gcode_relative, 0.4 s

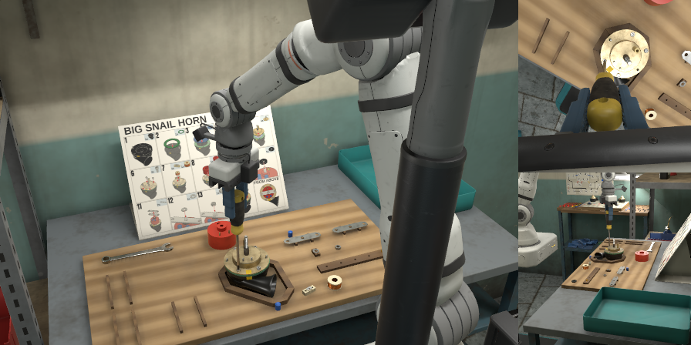R 484 155 1097, 1 1 -100, 61 -79 0, 31. Base. Camera -400 420 1704, 82 -29 -50, -34 -94 -1

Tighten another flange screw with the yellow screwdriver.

G91 G1 X-1.3 Y-0.1 Z7.4 A0.0 B-0.5 C29.9 S21.6
